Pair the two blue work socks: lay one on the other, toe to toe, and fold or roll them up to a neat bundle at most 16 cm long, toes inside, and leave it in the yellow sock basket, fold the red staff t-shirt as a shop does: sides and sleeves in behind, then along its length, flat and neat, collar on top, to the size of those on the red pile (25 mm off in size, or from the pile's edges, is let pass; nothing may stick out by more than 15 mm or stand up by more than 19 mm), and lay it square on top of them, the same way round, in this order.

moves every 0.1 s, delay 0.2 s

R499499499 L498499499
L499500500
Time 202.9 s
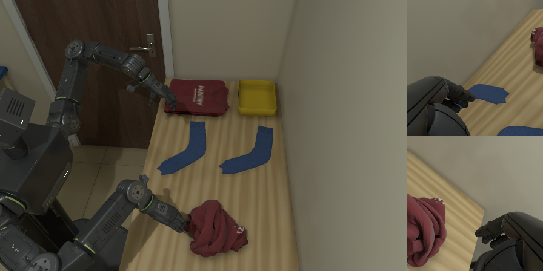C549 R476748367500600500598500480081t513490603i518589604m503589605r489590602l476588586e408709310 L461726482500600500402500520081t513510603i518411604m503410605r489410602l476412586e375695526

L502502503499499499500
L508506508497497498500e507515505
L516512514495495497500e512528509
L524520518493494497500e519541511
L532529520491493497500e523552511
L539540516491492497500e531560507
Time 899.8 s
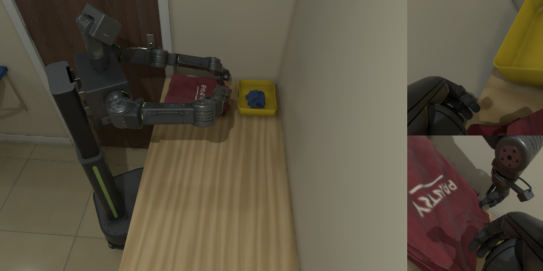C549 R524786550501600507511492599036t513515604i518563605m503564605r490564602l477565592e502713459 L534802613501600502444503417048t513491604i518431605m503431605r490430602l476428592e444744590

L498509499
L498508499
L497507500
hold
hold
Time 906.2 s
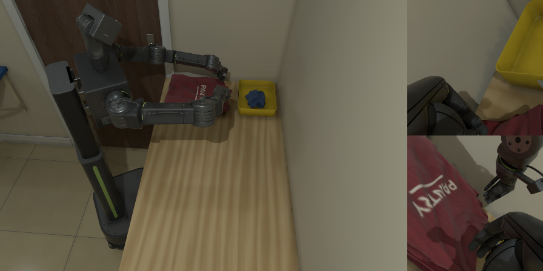C549 R524786550501600507511492599036t513515604i518563605m503564605r490564602l477565592e502713459 L531795608501600502444502417000t509463601i515464603m503460605r490458602l477456591e441744596

L494499492t504524503i501470503m499473502r500477501l498479502
L494499491t503530503i501468501m500475501r500474500l501479500
L494499492i501476500m501484499r500481499l501483498
L495500493i501488499m501490499r500490499l501489498
L496503495r500496499l501493499
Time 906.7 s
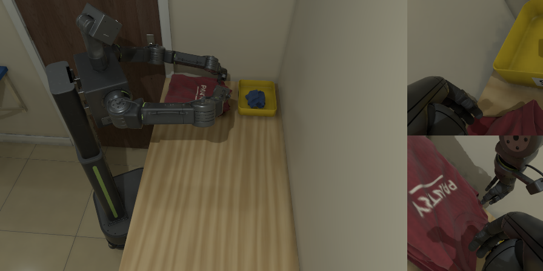C549 R524786550501600507511492599036t513515604i518563605m503564605r490564602l477565592e502713459 L529795606501600502444502417043t512489604i517433606m503434606r489432603l476433593e440745597

L497507497
L498512499
L499514499
L499514500l500499500
L499512500
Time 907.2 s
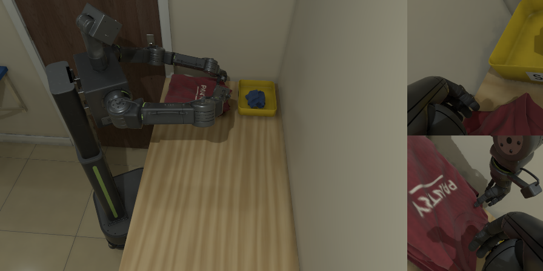C549 R524786550501600507511492599036t513515604i518563605m503564605r490564602l477565592e502713459 L529799604501600502444502417052t512493604i518428606m503428606r489428602l477426592e439746596

L498511500
L498509499
hold
hold
L499500500
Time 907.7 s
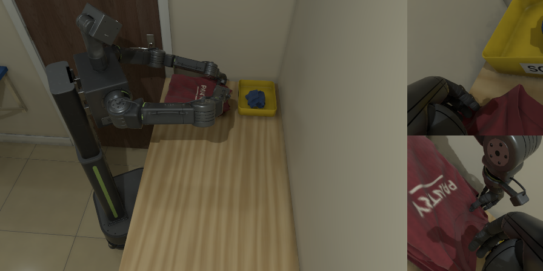C549 R524786550501600507511492599036t513515604i518563605m503564605r490564602l477565592e502713459 L529803604501600502444502417052t512493604i518428606m503428606r489428602l477425592e440748595

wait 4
L499500500t500496501i500504500m500504500r500504500l500504500
L499501500t501490500m500503499r500506500l500507500
L498502500t501482498i500508499m500505499
L498502500t502476495i500511499m500506499r500505500l500504499
Lt501481496i500510499m500507499r500505500l500504499
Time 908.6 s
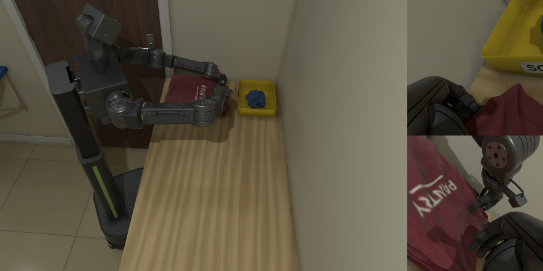C549 R524786550501600507511492599036t513515604i518563605m503564605r490564602l477565592e502713459 L529804604501600502444502417041t513485604i518433605m503432605r489433602l477432593e440748594

Lt500492499m500506500r500507500l500506500
Lt499501501m500505500r500508500l500507500
Lt499504502r500507500l500506500
Lt500504501m500503500r500505500l500505500
Lt500505501
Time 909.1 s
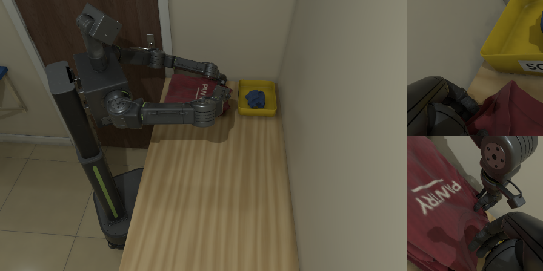C549 R524786550501600507511492599036t513515604i518563605m503564605r490564602l477565592e502713459 L529804604501600502444502417017t513471602i518441605m503440604r489442602l477440592e440749594

Lt500505502i500500501r500502500l500502500
hold
Lt499505501i500499500m500499500r500499500l500499500
Lt499508501i500498500m500498501r500495500l500495500
Lt499509501i500497500m500497501r500493500l500494500
Lt500509501l500495500
Lt500508501
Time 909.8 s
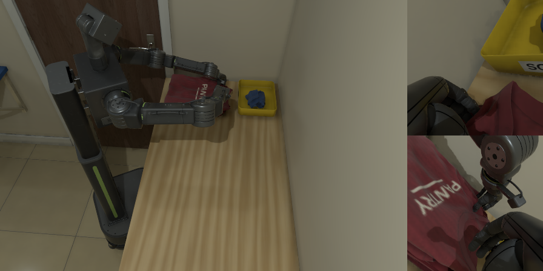C549 R524786550501600507511492599036t513515604i518563605m503564605r490564602l477565592e502713459 L529804605501600502444502417022t513475603i518441605m503441605r489442602l477441592e440748594

Lt500508501
Lt500508501
hold
Lt499507501
Lt499507501
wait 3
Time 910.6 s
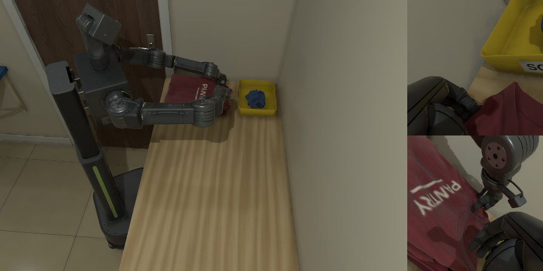C549 R524786550501600507511492599036t513515604i518563605m503564605r490564602l477565592e502713459 L529804605501600502444502417031t513483604i518439605m503440605r489439602l477437592e440748594

Lt500502501i500502500m500503500r500502500l500502500
Lt500496500i500504500m500505500r500505500l500504500
Lt500496500i500505500m500506500l500504500
Lt500495500i500505500r500505500l500504500
Lt500495500l500503500
Lt501496499m500502499r500505500l500505500
Lt501487497i500506499m500505499r500507500l500507500
Lt502479493i499510497m500507498
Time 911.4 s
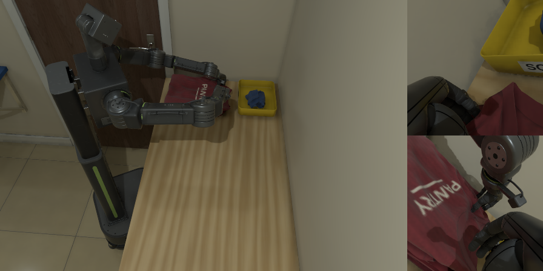C549 R524786550501600508511492599036t513515604i518563605m503564605r490564602l477565592e502713459 L529804604501600502444502417022t512480605i518445605m503446605r489445602l477444592e440748594

Lt502478493i499510497
Lt501488496m500504499r500503500l500503500
Lt501496499i500503499
Lt501499500i500502500m501502500r500503500l500503500
Lt501496500i500503500m501502500
Lt501489496i500507498m500504499r500503500l500502500
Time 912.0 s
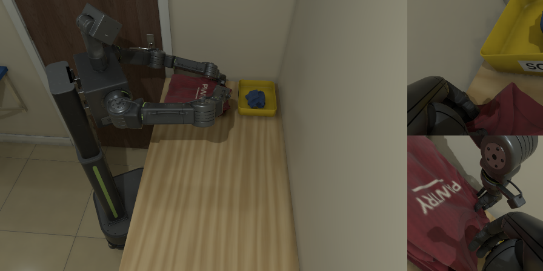C549 R524786550501600507511492599036t513515604i518563605m503564605r490564602l477565592e502713459 L529804604501600502444502417005t513468602i517450604m503451604r489453603l476452592e440749594

Lt502485494i500510497m500506498l500502500
Lt502484493i500511496r500503499
Lm500506498l501502500
hold
Lt502484493i499511496m501506498r501503500
Lt502483493m501507497l500501500
hold
Lr500503499l500501500
Li499512496
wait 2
Ll500501500
Lt502482492
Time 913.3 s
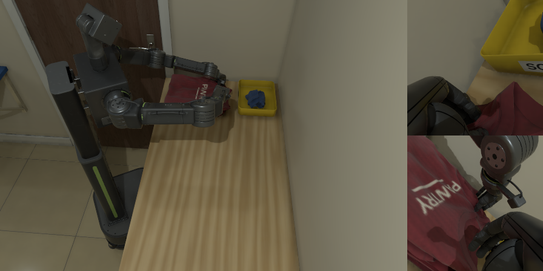C549 R524786550501600507511492599036t513515604i518563605m503564605r490564602l477565592e502713459 L529804604501600502444502417003t513468603i517452605m503453605r489456603l477456592e440748594

L498499499t503477489i499515494m500508497
L498496500t503476488i499515493m500509496
L499492500t503475488
L499490500i500516493r500503499l500501499
L499490501
L499492502m502509496
L499495505
L499496507t503475487
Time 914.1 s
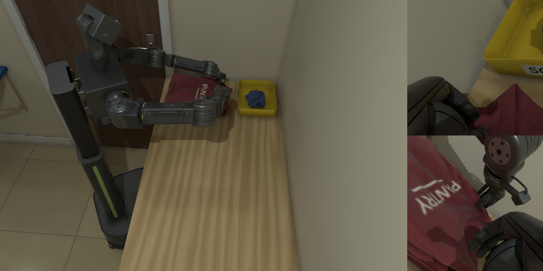C549 R524786550501600507511492599036t513515604i518563605m503564605r490564602l477565592e502713459 L529801605501600502444502417002t513467603i516452605m503454605r489457603l477457591e439747595

L499497509
L499498510
L499498511
L500498510
L500498508
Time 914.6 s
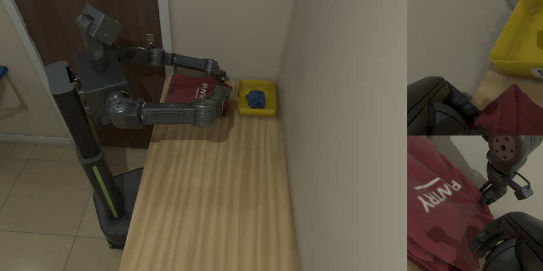C549 R524786550501600507511492599036t513515604i518563605m503564605r490564602l477565592e502713459 L529800608501600502444502417002t513467603i516452605m504454605r489457603l477457591e439747596

hold
hold
hold
hold
hold
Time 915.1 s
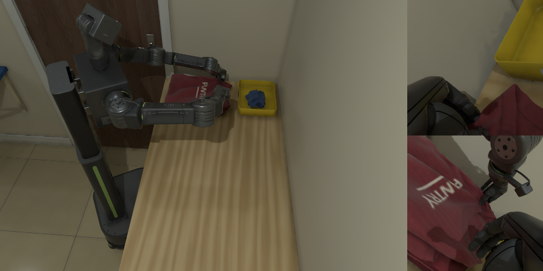C549 R524786550501600507511492599036t513515604i518563605m503564605r490564602l477565592e502713459 L529800611501600502444502417002t513468603i516452605m504454605r489457603l477457591e440746596

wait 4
L498501499
L497504499
L497506499
L497506499
hold
hold
L498500500
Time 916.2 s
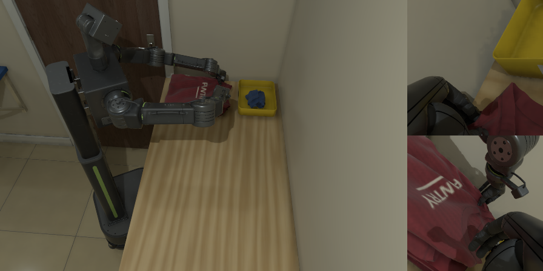C549 R524786550501600507511492599036t513515604i518563605m503564605r490564602l477565592e502713459 L529802610501600502444502417002t513468603i516452605m504454605r489457603l477457591e439747596

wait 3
Lt503475488
Lt502483493i501510496m499504498r500497500l499496501
Lt500500499i501498499m499494499r501492500l499487501
Lt499512501i501489500m499487500r500485500l499485501
Lt499515501i500488500m500487500r501488499l501485500
Lt499515501i500489500r501491499
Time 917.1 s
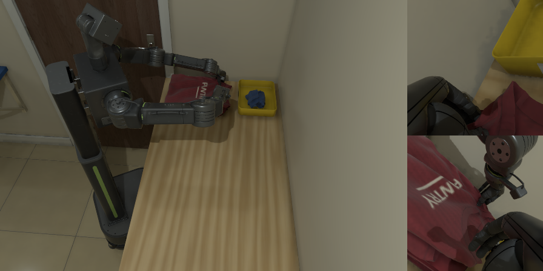C549 R524786550501600507511492599036t513515604i518563605m503564605r490564602l477565592e502713459 L529803610501600502444502417009t513470603i517449605m503448605r489449603l476447592e439747596

Lt500507501i500496500m500497500r500495499l501495499
Lt500501500r500497500
Li500501500
L499499500t500499500
L499499501
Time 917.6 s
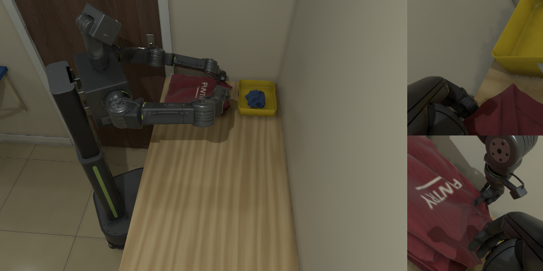C549 R524786550501600507511492599036t513515604i518563605m503564605r490564602l477565592e502713459 L529803610501600502444502417030t512482604i518439605m503440605r490439602l477438592e439747596

L499498501
hold
hold
L498499500
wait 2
L498494500
L498489500e502493503
L499484501e502491505
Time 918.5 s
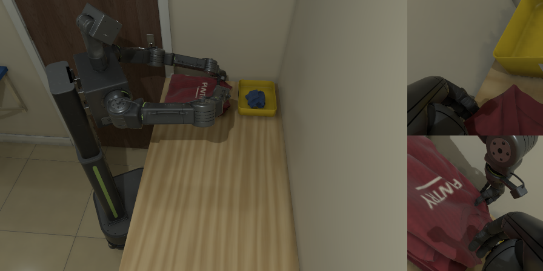C549 R524786550501600507511492599036t513515604i518563605m503564605r490564602l477565592e502713459 L529802611501600502444502417030t512482604i518440605m503440605r490439602l477438591e439747596

L499482501
L499482501
L498484500
L498488500
hold
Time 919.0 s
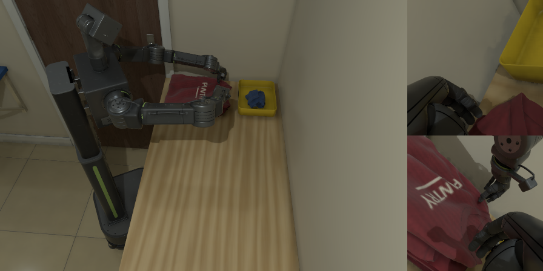C549 R524786550501600507511492599036t513515604i518563605m503564605r490564602l477565592e502713459 L529796611501600502444502417030t512482604i518440605m503440605r490439602l477438591e439744599

L499497500
hold
hold
hold
hold
R489499495 L497494500
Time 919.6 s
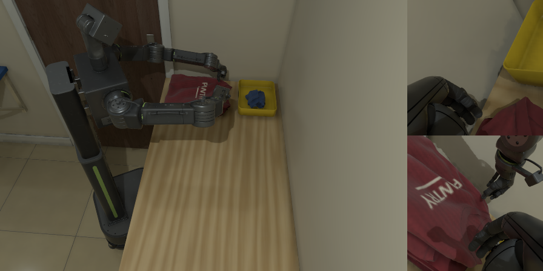C549 R524786550501600507511492599036t513515604i518563605m503564605r490564602l477565592e502713459 L529794611501600502444502417030t512482604i518440605m503440605r490439602l477438591e439744599

R479499490501500500500 L496489501500501499500
R467499484e498484486 L495483501501502499500
R460499481502500500500e498492481 L494480501502503499500
R456499482e497502474 L494478501502504499500
R455500484502500500500e497514472 L494478501502504499500
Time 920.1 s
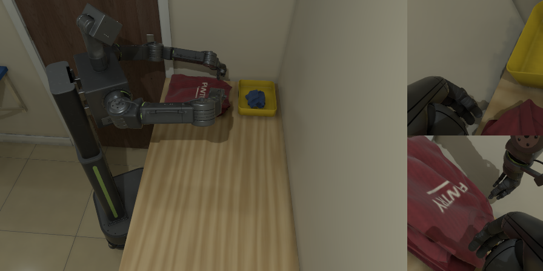C549 R515786546502600509511491599036t513515604i518563605m503564605r490564602l477565592e502708455 L528790612502600503442503418030t512482604i518440605m503440605r490439602l477438591e437742602

R455503487502500500500 L494478502501503499500
R455505491502500500500 L494477502501503498500e494486512
R454510494502500500500 L493477502501503498500e494483513
R455513495502500500500 L493478501502503499500e494479513
R459514496503500500500 L493480501502503499500e496482511
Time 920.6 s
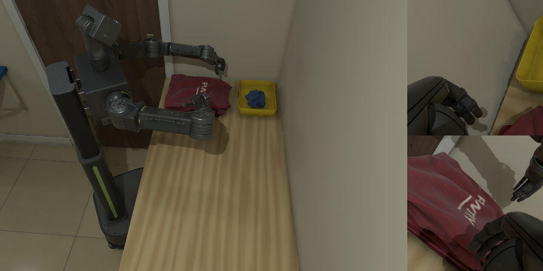C549 R495789540502599511511488599036t513515604i518563605m503564605r490564602l477565592e501717444 L525779613505600506438507422030t512482604i518440605m503440605r490439602l477438591e434739608

R465512497 L494483501e498485508
R477508498 L496489501500502500500e498491505
Le500495502
hold
hold
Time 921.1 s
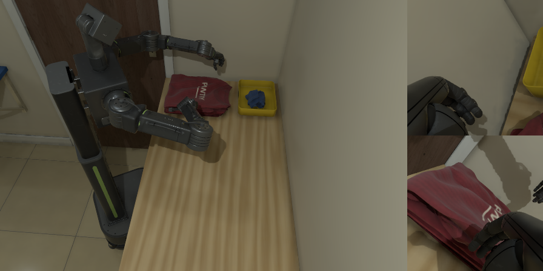C549 R484793539502599514511486598036t513515604i518563605m503564605r490564602l477565592e499727442 L524774613505600507436509424030t512482604i518440605m503440605r490439602l477438591e432733612

hold
hold
L499498499
hold
R499500500 L500499499
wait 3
